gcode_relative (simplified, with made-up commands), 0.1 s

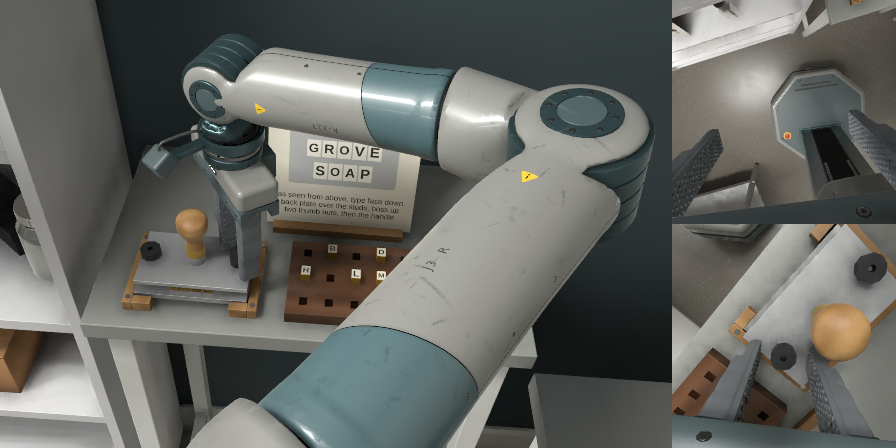R 558 -141 953, 0 0 -100, 75 66 0, 46. L 331 161 1233, 0 0 -100, 0 -100 0, 128. Camera 6 -332 1611, 69 9 -72, 19 -98 6

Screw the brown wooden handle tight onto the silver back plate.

G4 P0
